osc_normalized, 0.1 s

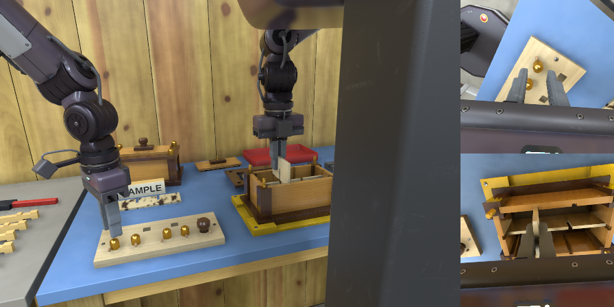R 360 15 117, 0 0 -100, 17 -99 0, 5. L 211 374 64, 0 -1 -100, 80 61 0, 27. Base. Camera -297 173 351, 95 -6 -29, -8 -100 -4

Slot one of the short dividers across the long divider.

[0.006, -0.001, -0.036, 0.000, 0.000, 0.000, 0.99, 0.000, 0.000, 0.000, 0.000, 0.000, 0.000, 0.51, 0.000, 0.000, 0.000]
